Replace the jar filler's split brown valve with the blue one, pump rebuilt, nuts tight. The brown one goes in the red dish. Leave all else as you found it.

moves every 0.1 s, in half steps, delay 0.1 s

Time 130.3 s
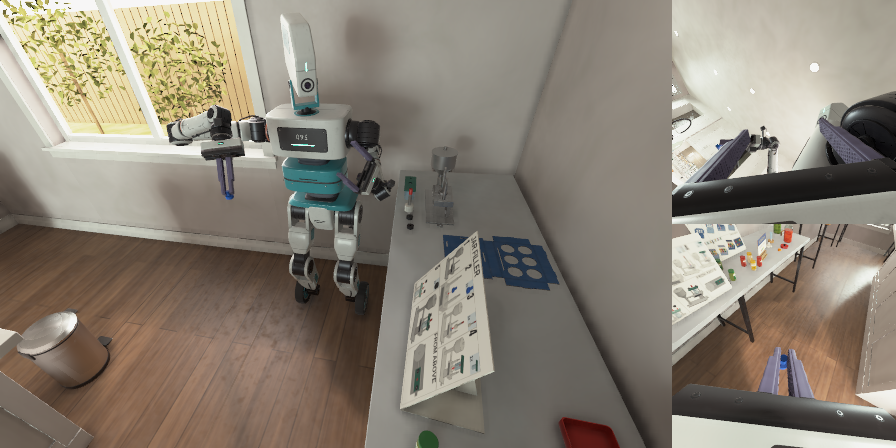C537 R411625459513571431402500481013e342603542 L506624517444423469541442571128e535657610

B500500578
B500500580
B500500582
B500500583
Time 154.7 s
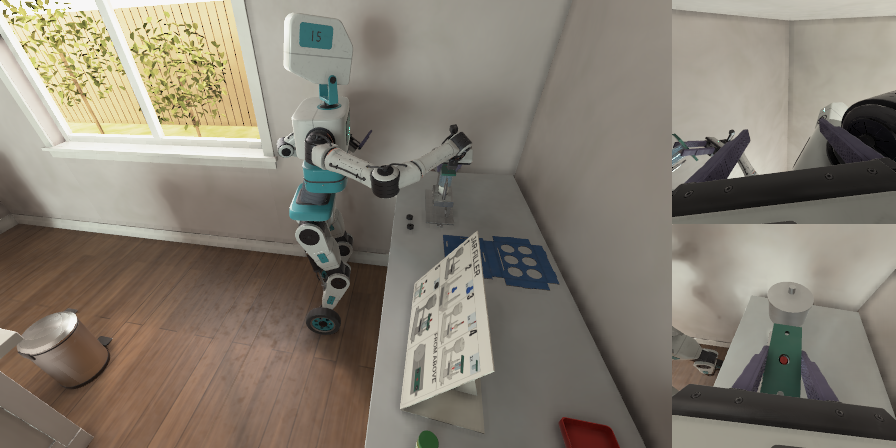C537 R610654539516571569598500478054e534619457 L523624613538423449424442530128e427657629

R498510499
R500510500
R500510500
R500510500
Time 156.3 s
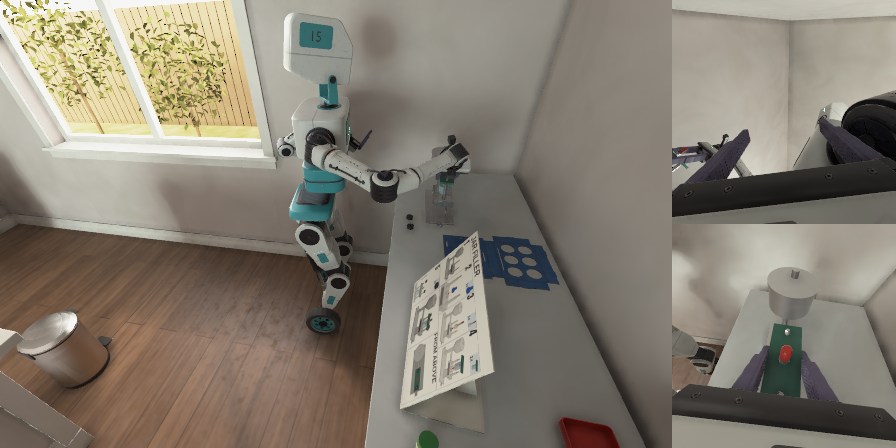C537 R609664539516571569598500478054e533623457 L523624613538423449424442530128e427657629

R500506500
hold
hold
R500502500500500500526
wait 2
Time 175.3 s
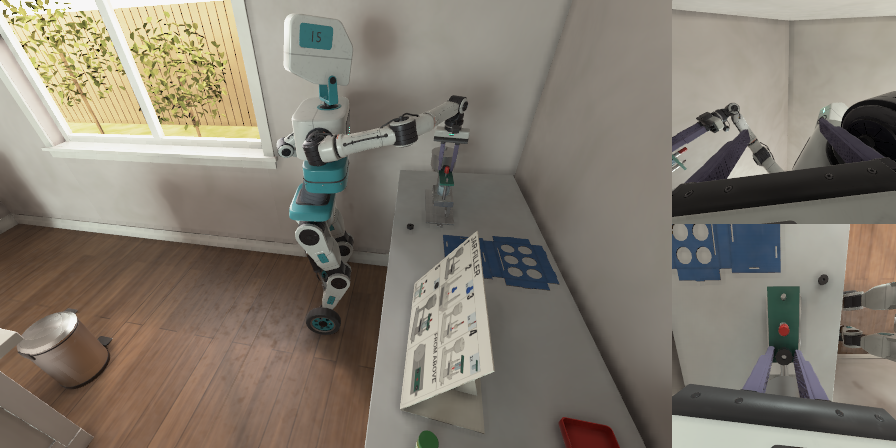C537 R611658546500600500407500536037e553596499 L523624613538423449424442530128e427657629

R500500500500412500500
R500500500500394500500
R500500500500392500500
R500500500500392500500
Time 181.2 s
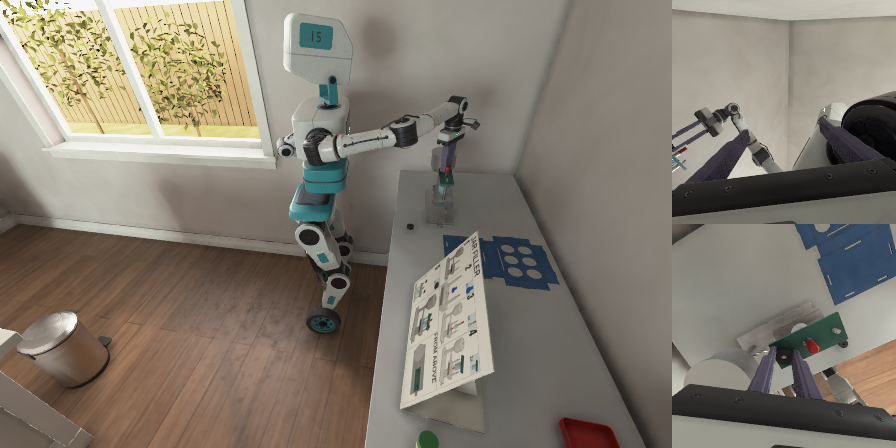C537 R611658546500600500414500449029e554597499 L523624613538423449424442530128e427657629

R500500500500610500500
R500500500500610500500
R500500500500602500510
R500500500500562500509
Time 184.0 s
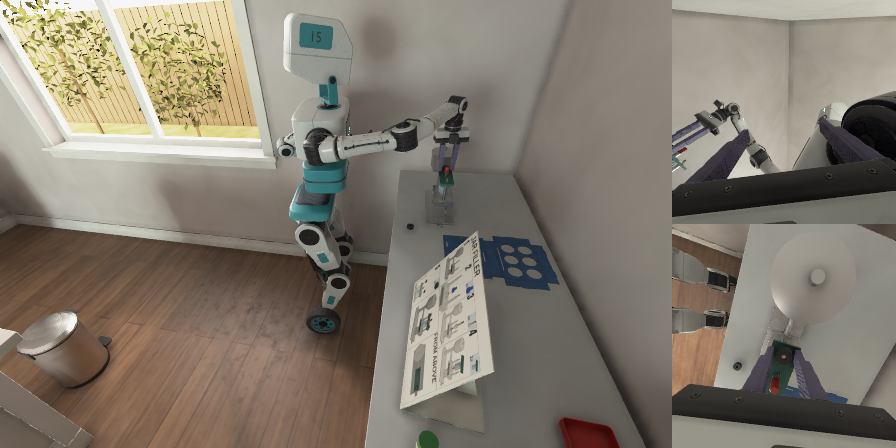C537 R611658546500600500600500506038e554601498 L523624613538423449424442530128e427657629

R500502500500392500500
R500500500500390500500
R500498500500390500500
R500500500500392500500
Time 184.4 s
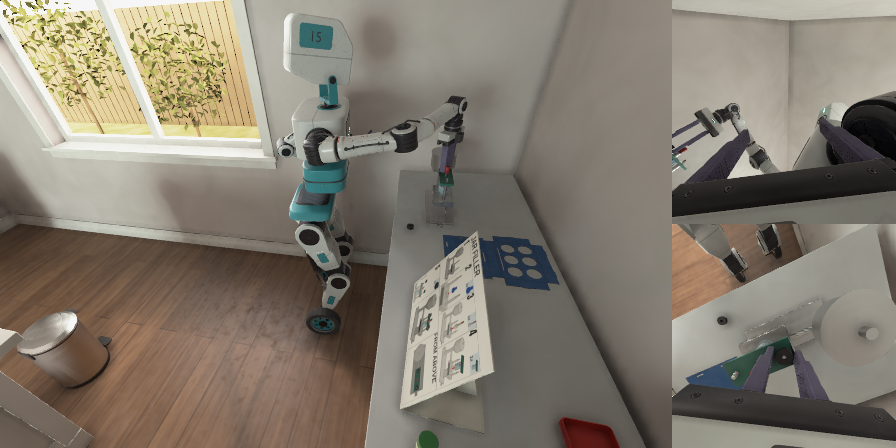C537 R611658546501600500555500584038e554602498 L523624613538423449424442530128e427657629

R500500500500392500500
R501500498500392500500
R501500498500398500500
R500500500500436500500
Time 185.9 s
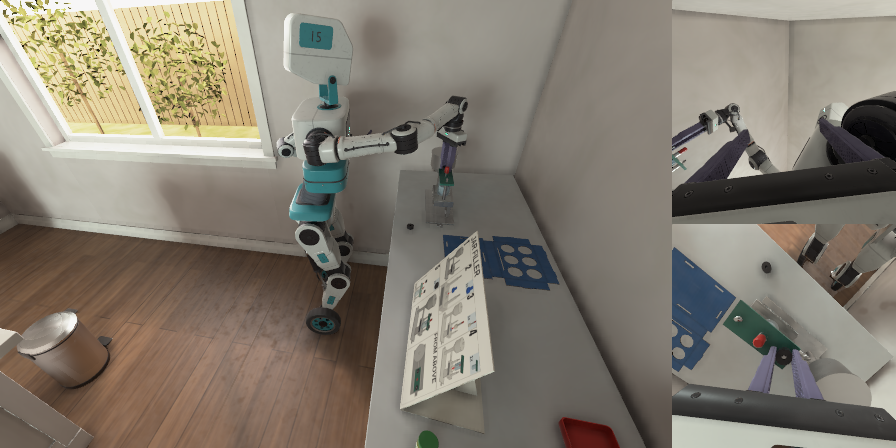C537 R611658546500600501468499595028e554603498 L523624613538423449424442530128e427657629

R500500500497592501500
R500500500500608500500
R500500500500610500500
R501500498500610500500
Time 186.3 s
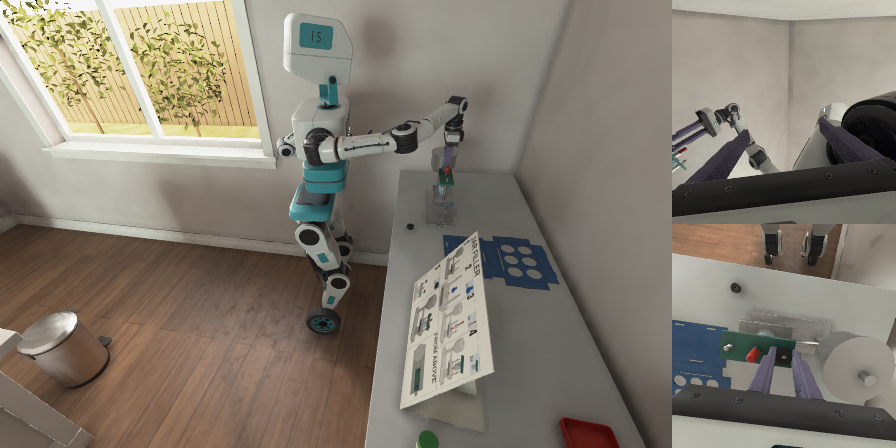C537 R611658546500600500542500591028e554602498 L523624613538423449424442530128e427657629

R501500498500608500500
R500500500500608500500
R500500500500604500500
R500500500500580500500e499490502
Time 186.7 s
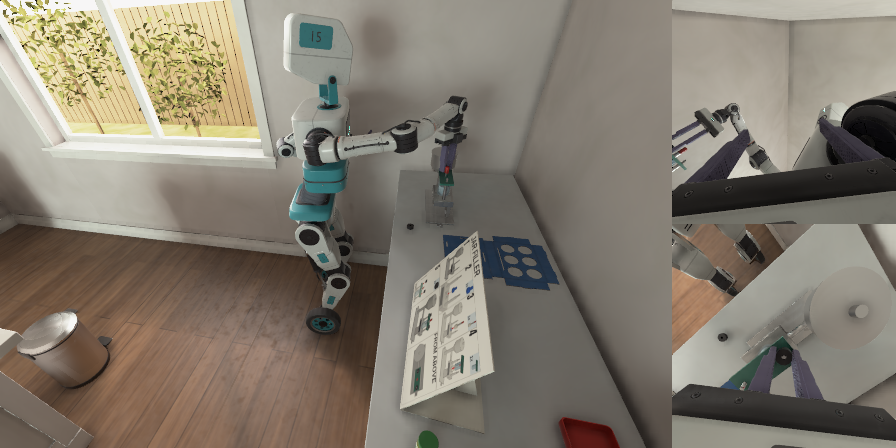C537 R611658546500600500595500532028e554602498 L523624613538423449424442530128e427657629

R500500500499552502500
R500500500499538502500
R500500500500492500500
hold
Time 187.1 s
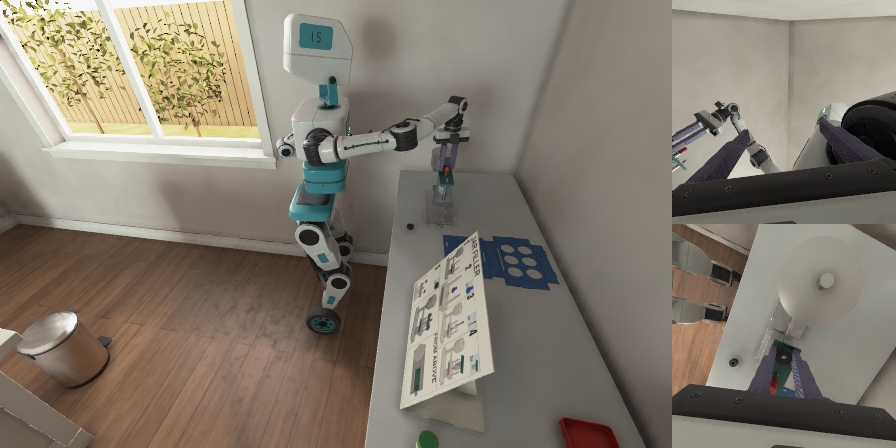C537 R611658546500600500600500505028e554600498 L523624613538423449424442530128e427657629

hold
hold
hold
R500500500500544500500
R500500500500590500500
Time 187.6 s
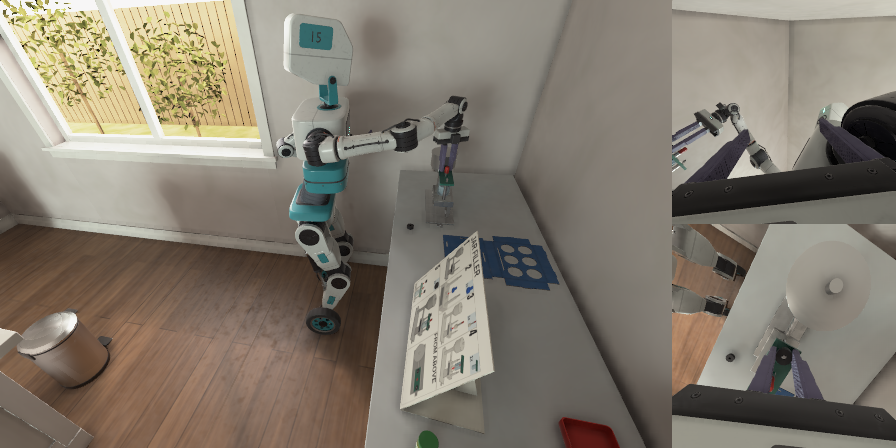C537 R611658546500600500599500515028e554601498 L523624613538423449424442530128e427657629

R500500500500606500500
R500500500500606500500
R500500500500606500500
R500500500500606500500
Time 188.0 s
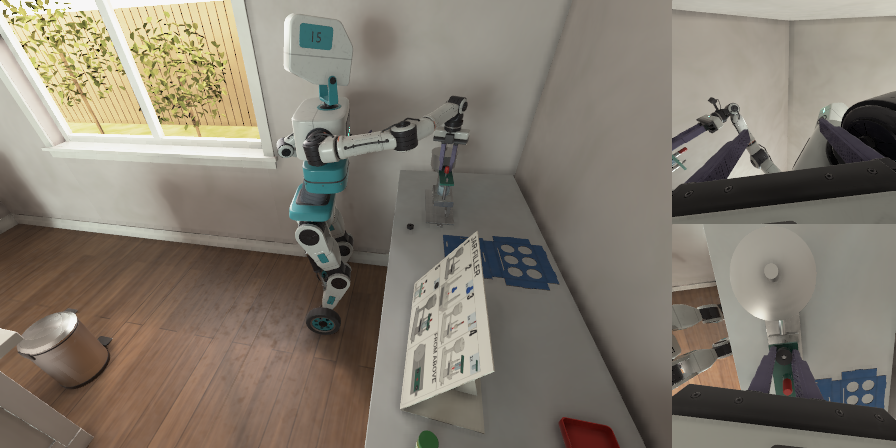C537 R611658546500600500577500436028e554600498 L523624613538423449424442530128e427657629

R500500500500606500500
R500500500500606500500
R500500500500606500500
R500500500500606500500
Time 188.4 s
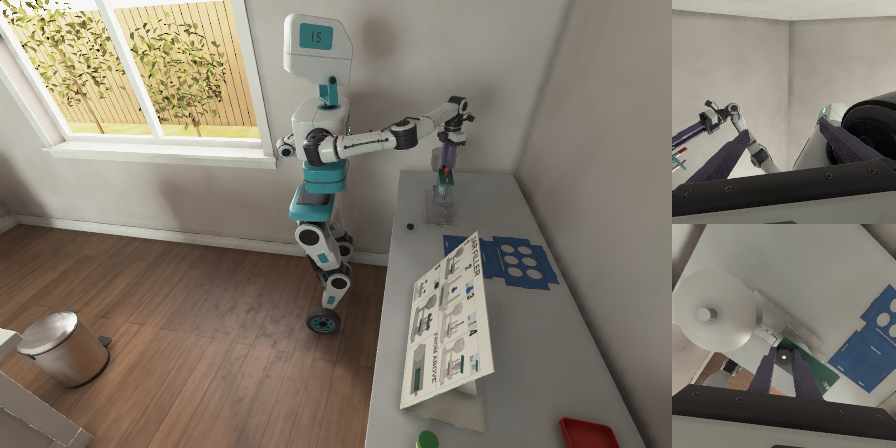C537 R611658546500600500517500401028e554599498 L523624613538423449424442530128e427657629

R500500500501608498500
R500500500501608498500
R500500500502606501500
R500500500502602501500
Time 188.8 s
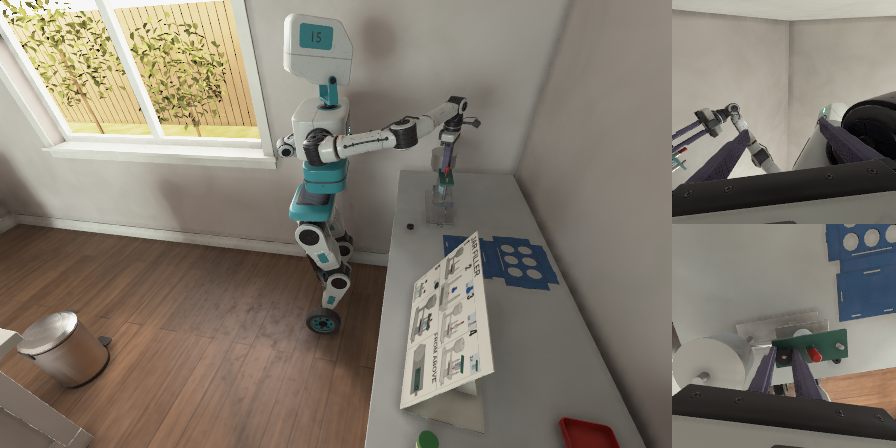C537 R611658546501600500440500420028e554598498 L523624613538423449424442530128e427657629

R500500500500492500500
hold
hold
hold
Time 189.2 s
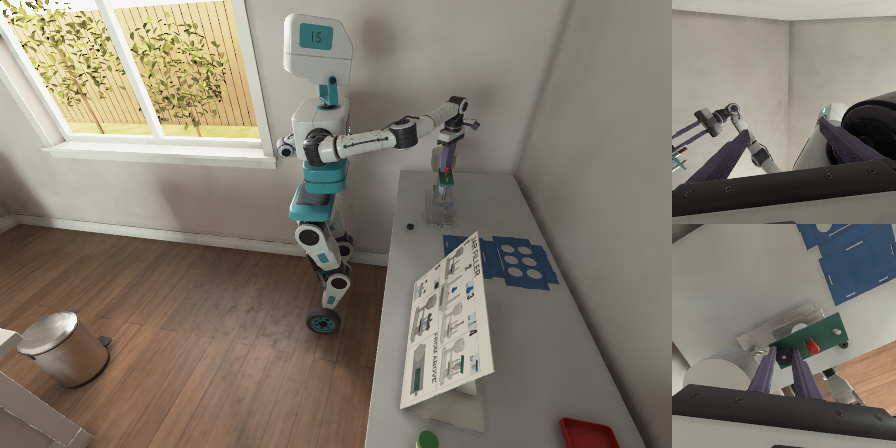C537 R611658546500600500428500431028e554598498 L523624613538423449424442530128e427657629

hold
R500500500500522500500
R500500500500550500500
R500500500500564500500
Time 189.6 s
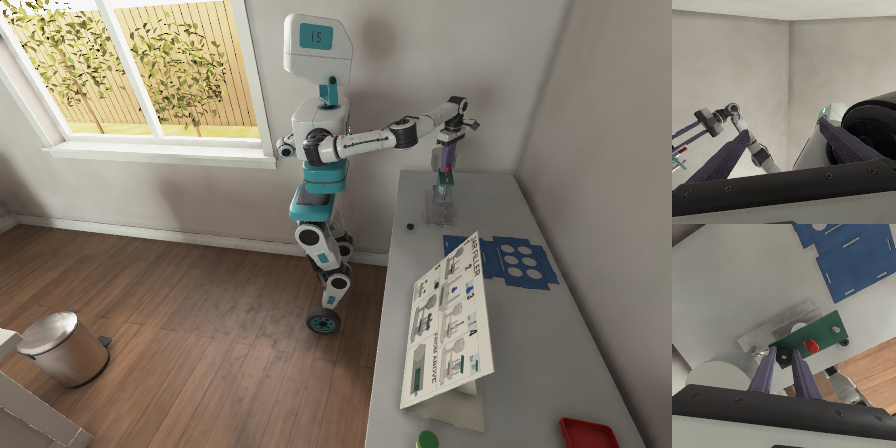C537 R611658546500600500421500439028e554598498 L523624613538423449424442530128e427657629

R500500500500562500500
R501500498500540500500
R501500498500516500511
hold
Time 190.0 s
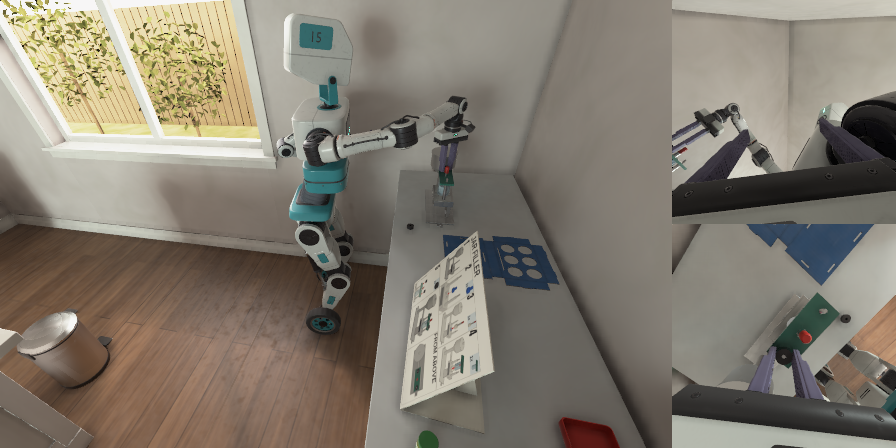C537 R611658546500600500405500469029e554598498 L523624613538423449424442530128e427657629

hold
hold
hold
hold
R499470502
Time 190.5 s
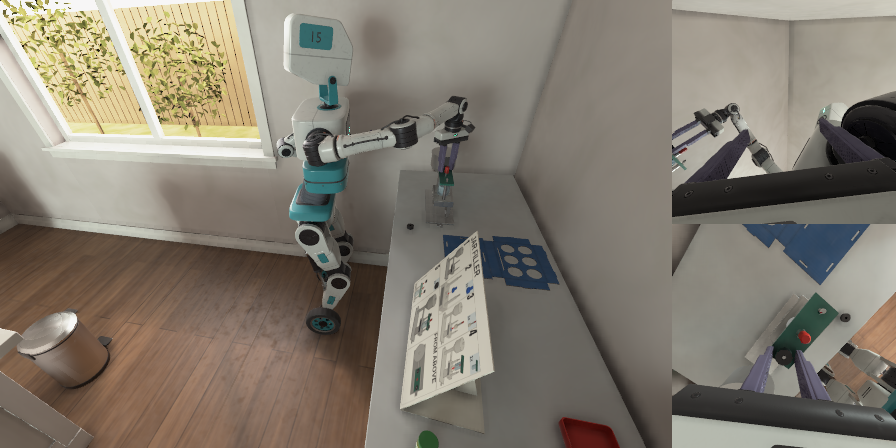C537 R611659546500600500405500470040e554598498 L523624613538423449424442530128e427657629

R498438499500498500503
R491424495500488500500
R486430489500478500500
R481454481500470500500
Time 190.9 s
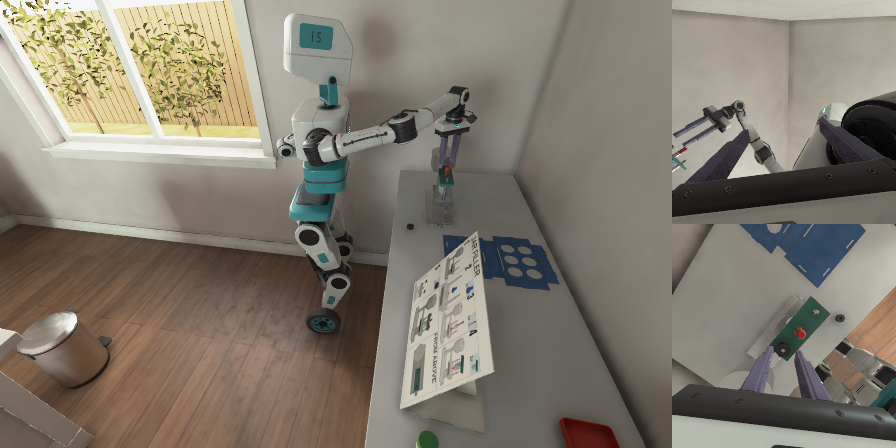C537 R610646546500600500407500464043e552591499 L523624613538423449424442531128e427657629

R477482481500464500500
R475498480500462500500
R478506479499462502500
R478512479499462502500
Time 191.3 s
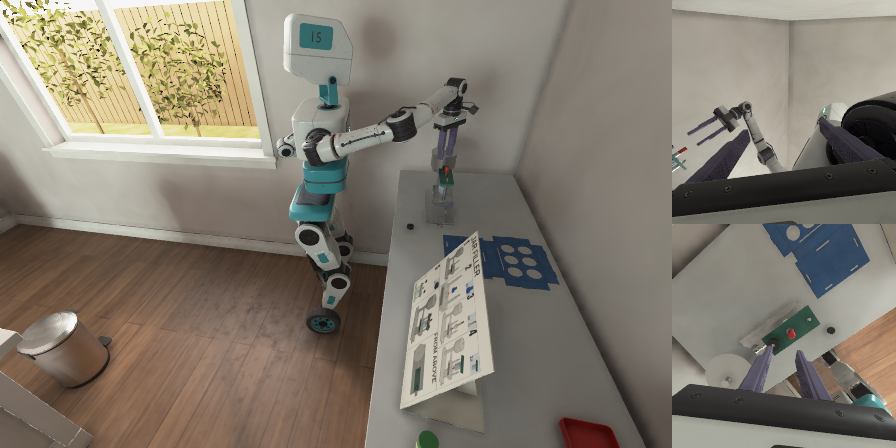C537 R605642541501600500420501440043e550590491 L523624613538423449424442530128e427657629

R477514481500464500500
R476516478500464500500
R476516478499462502500
R478518479499462502500
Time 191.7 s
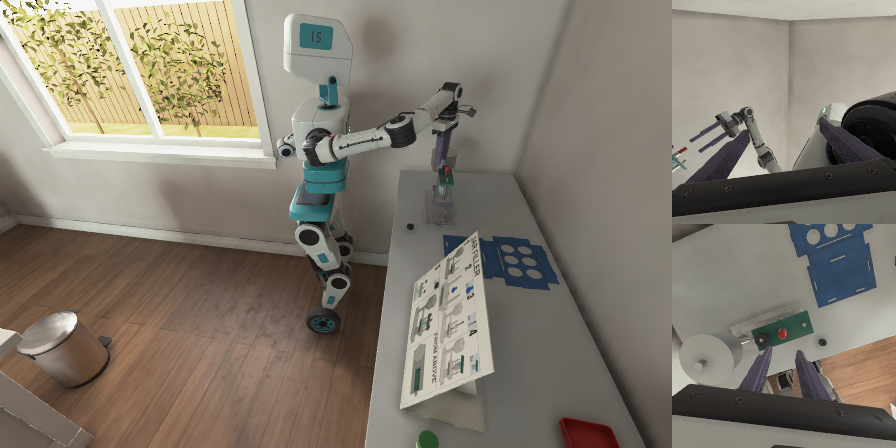C537 R600645536501600500440500420043e548592483 L523624613538423449424442530128e427657629

R477520481500464500500
R475522480502464501500
R476524478502462501500
R478524479500462500500
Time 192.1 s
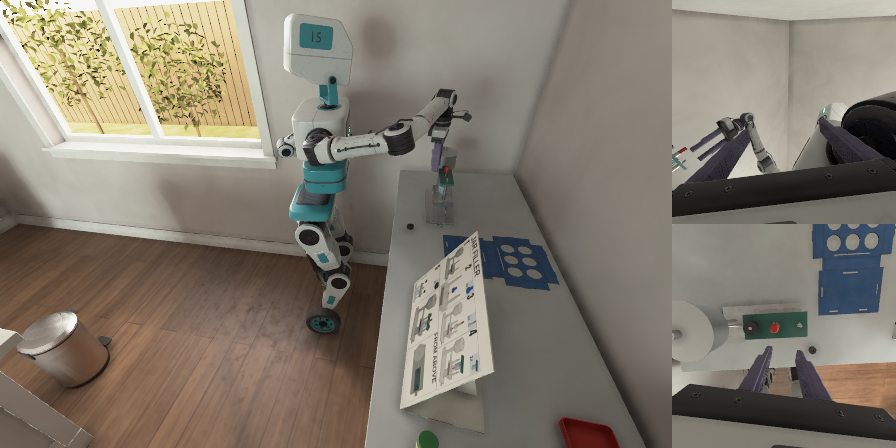C537 R595649533501600500462500407043e546595477 L523624613538423449424442530128e427657629

R477524481499462502500
R477526481499464502500
R476526478500464500500
R476526478500462500500
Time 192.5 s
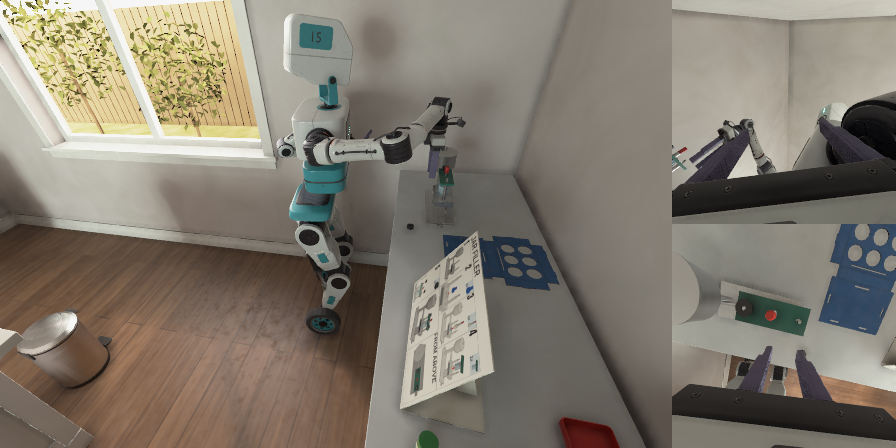C537 R590654528501600500490500400043e543599470 L523624613538423449424442530128e427657629

R477528481500462500500
R477530481500464500500
R478530479499464502500
R478530479499462502500
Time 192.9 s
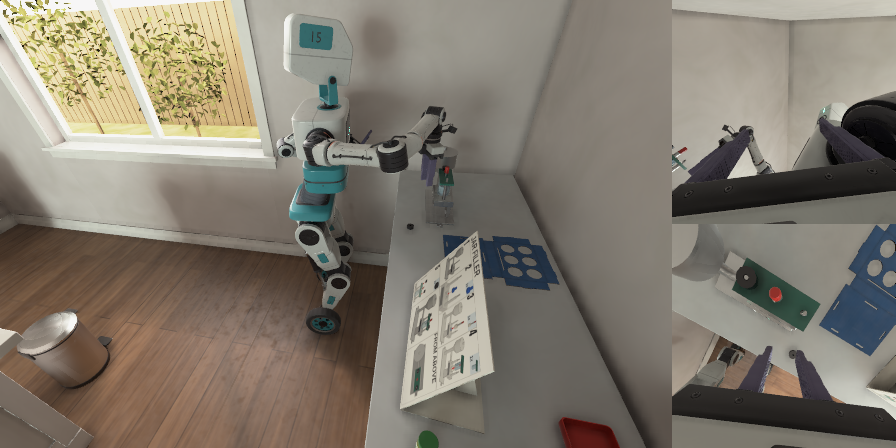C537 R584661523501600500523500403043e538604463 L523624613538423449424442530128e427657629

R478534479500462500500
R476536478500464500500e480512476
R475538480500464500500
R477540481500462500500
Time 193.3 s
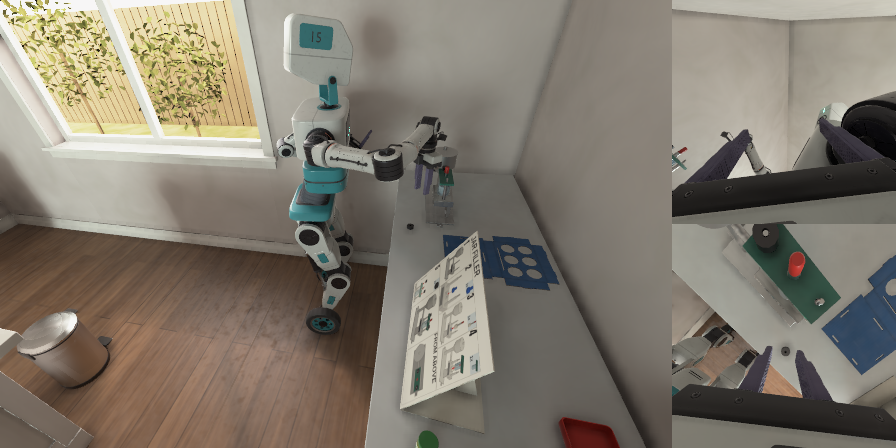C537 R580668519501600500546500411043e535606458 L523624613538423449424442530128e427657629

R476546478501462503500
R476552478501464503500
R477558481500464500500
R480564483500468500500
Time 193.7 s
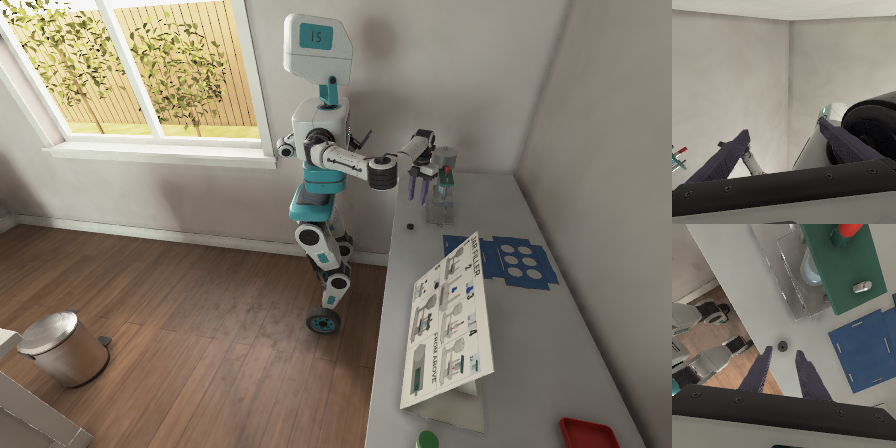C537 R574680514500600500572500431043e529613452 L523624613538423449424442530128e427657629

R483568485500474500500
R491556492500484500500
R495536497
R499522497
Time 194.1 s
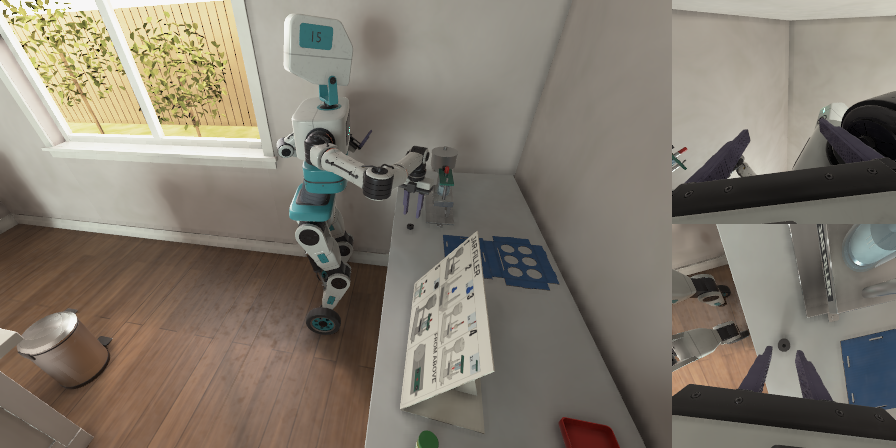C537 R571693511500600500583500444043e527618451 L523624613538423449424442530128e427657629

R501514498500500500500
R500506500
hold
hold
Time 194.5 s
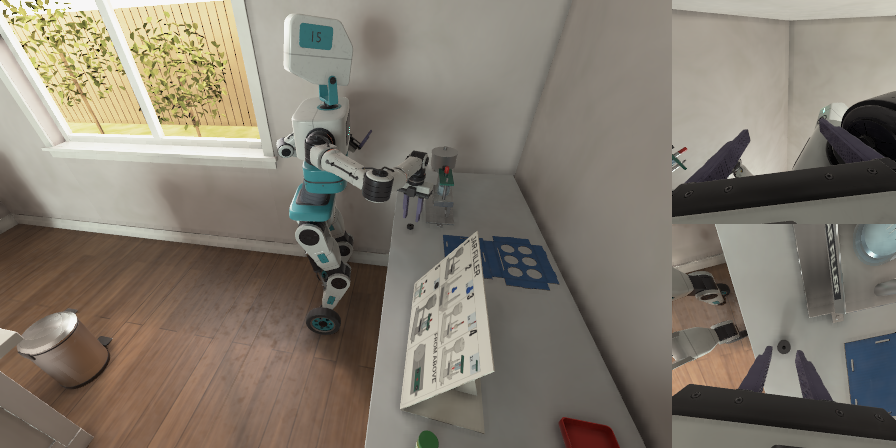C537 R571695511500600500583500444043e527619451 L523624613538423449424442530128e427657629

hold
R500528500
R502552501
R500554500e504516505
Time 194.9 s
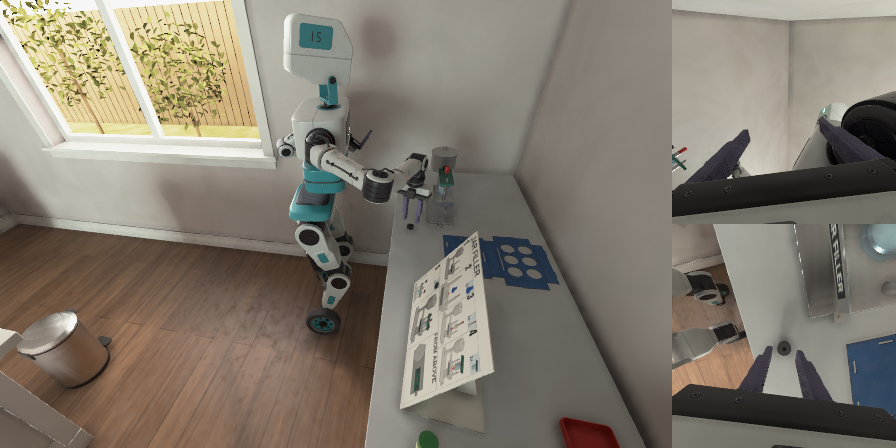C537 R571699511500600500583500444043e527620451 L523624613538423449424442530128e427657629

R500540500
R500526500
R500516500
hold
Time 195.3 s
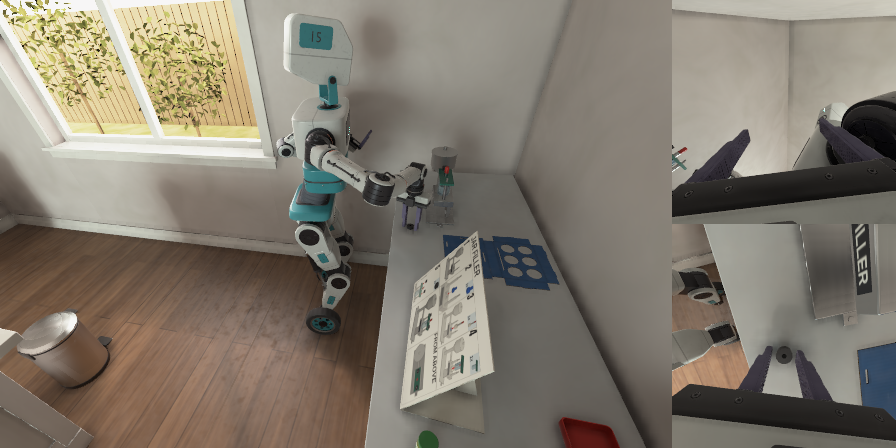C537 R571708511500600500583500444043e528623452 L523624613538423449424442530128e427657629

hold
R500500500500500500460
R500500500500502500460
R500500500500500500460
hold
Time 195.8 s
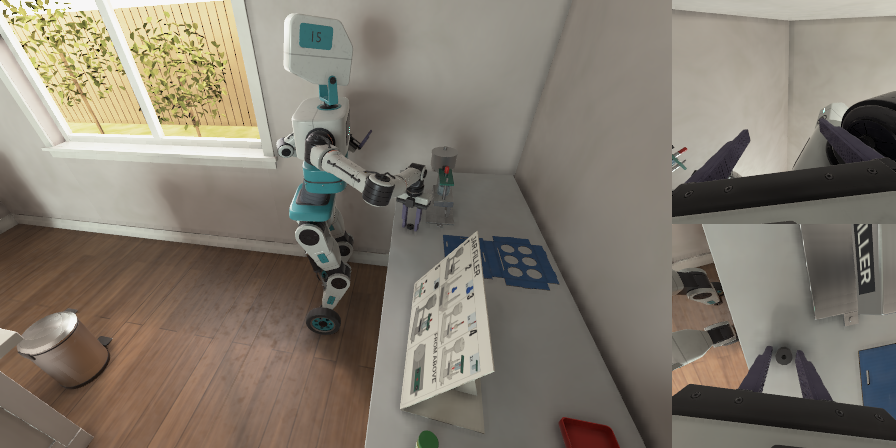C537 R571708511500600500582500443043e528623452 L523624613538423449424442530128e427657629

R500500500500500500460
hold
hold
hold
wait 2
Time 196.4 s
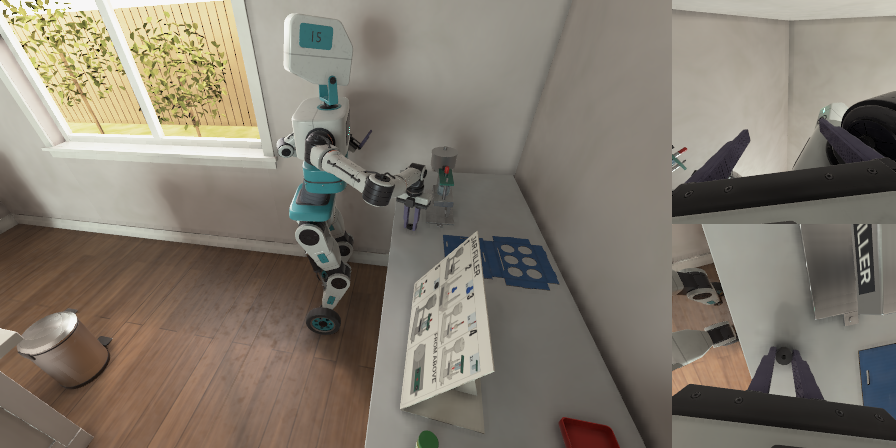C537 R571708511500600500583500444029e528623452 L523624613538423449424442530128e427657629

R500470500
R500438500
R502414501500496500500
R503402502500492500500
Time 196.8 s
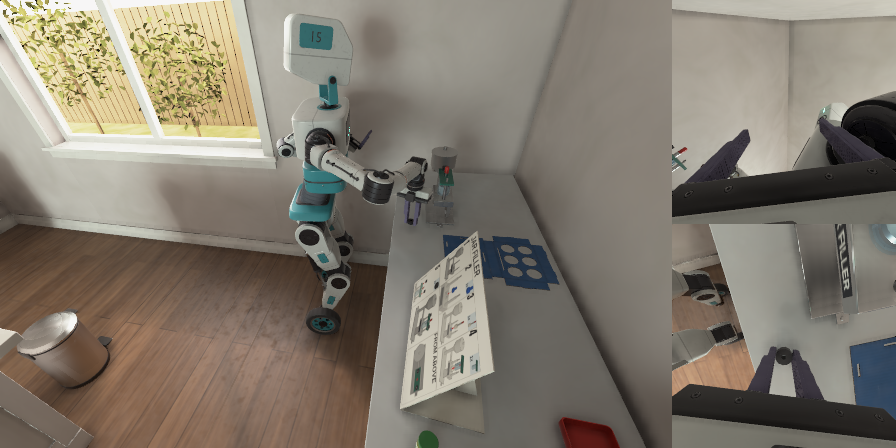C537 R571699511500600500583500444029e527621451 L523624613538423449424442530128e427657629

R510394504500486500500
R516396505499478502500
R522406506499470502500e515454514
R524418508500466500500
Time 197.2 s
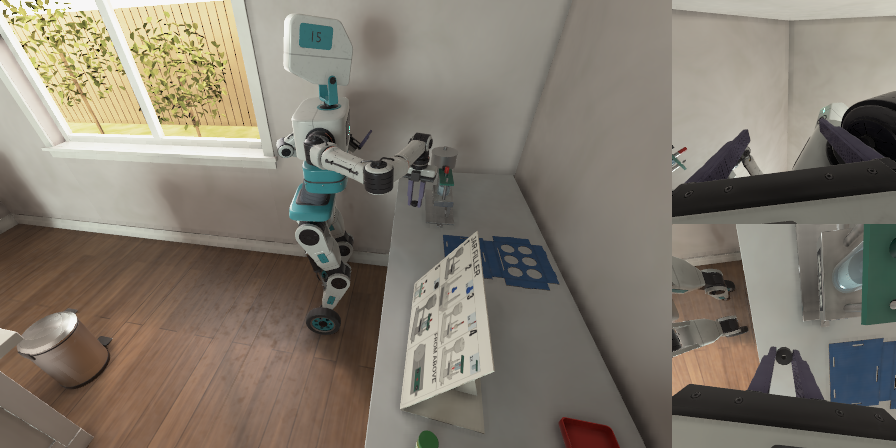C537 R574674512500600500591500459029e528609452 L523624613538423449424442531128e427657629

R524432508500464500500
R525446509500464500500
R525456509500464500500
R525462509500464500500
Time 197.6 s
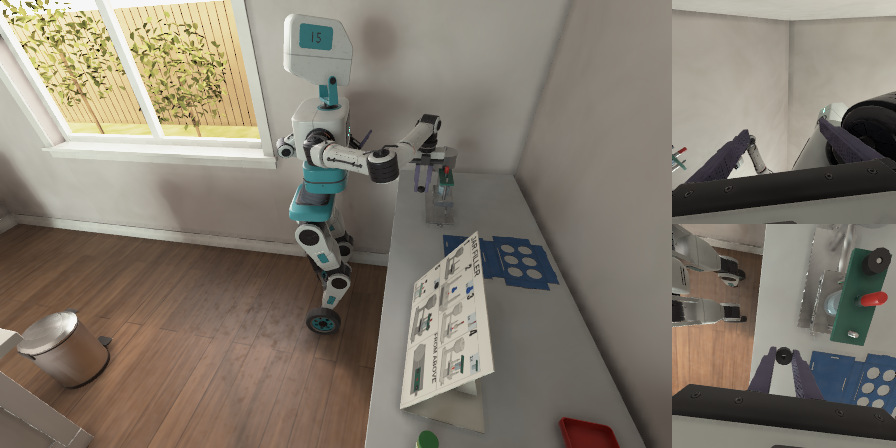C537 R580661514500600501599500486029e532604456 L523624613538423449424442530128e427657629

R525468509498464499500
R526472507498464499500
R526476507500464500500
R525480509500464500500
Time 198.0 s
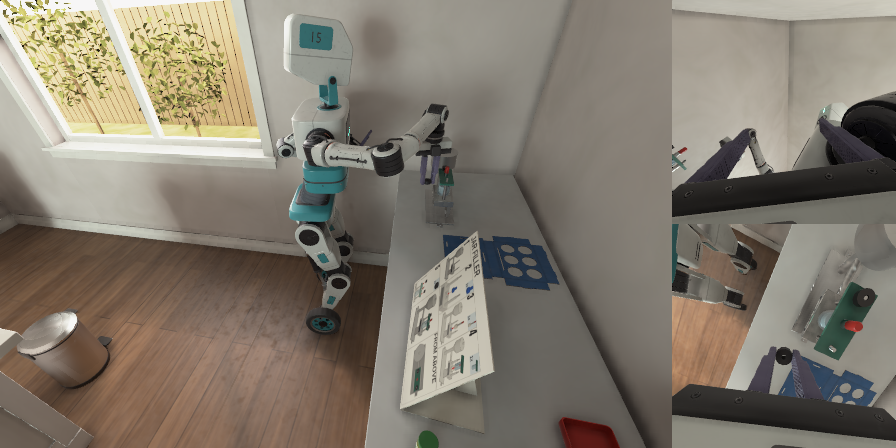C537 R585655515500600500599500510029e535602460 L523624613538423449424442530128e427657629

R525482509501464498500
R525484509501464498500
R525484506498464499500
R525484509498462499500
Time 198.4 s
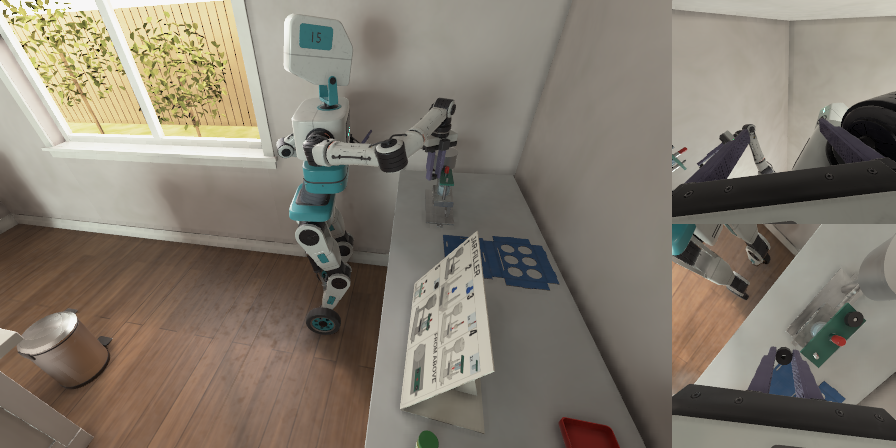C537 R590651517500600501593500537029e539601464 L523624613538423449424442530128e427657629

R525484509500464500500
R525486509500464500500
R525488509501464498500
R524488508501464498500
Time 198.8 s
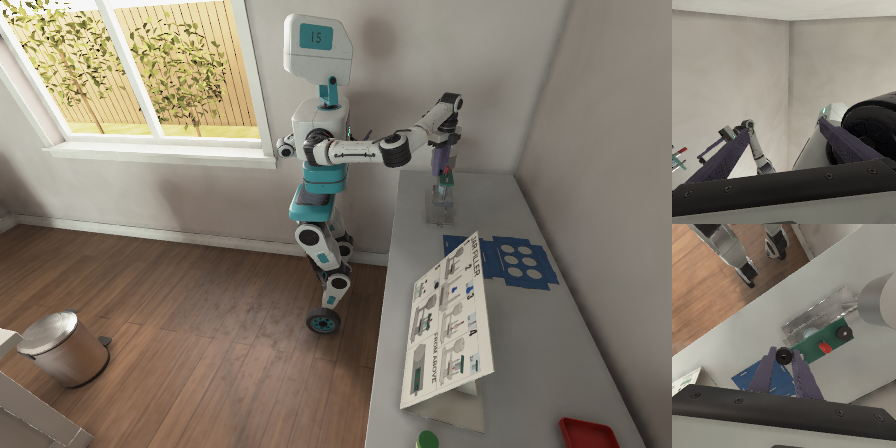C537 R596648519500600500579500562029e542599469 L523624613538423449424442530128e427657629

R525488506498464499500
R526488507498464499500e510478525
R525492509500462500500e505472522
R524496508500464500500
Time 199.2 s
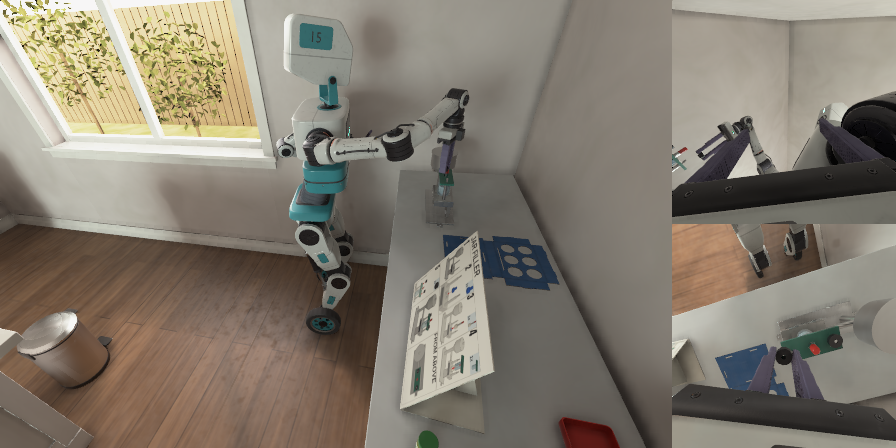C537 R602645521499600500555500583029e545595475 L523624613538423449424442530128e427657629

R522504506501470498500
R517514506501476498500
R511522502498486499500
R502526501
